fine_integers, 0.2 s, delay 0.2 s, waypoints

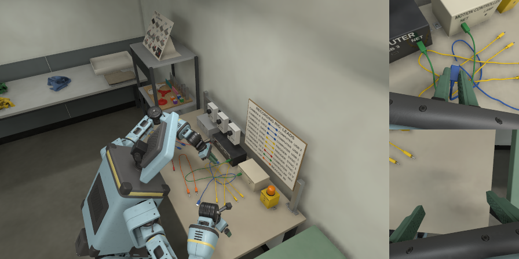R 385 -372 149, 33 9 -94, 26 -97 0, 110. L 603 54 105, 48 -43 -76, -67 -74 0, 15. Base. Camera 12 -962 1310, 32 71 -63, 89 -44 -4
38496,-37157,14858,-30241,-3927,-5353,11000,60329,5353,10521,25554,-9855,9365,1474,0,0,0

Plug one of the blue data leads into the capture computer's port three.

38505,-37179,14817,-30245,-3930,-5346,11000,61836,7119,10527,26828,-7761,9734,0,32,32,-4
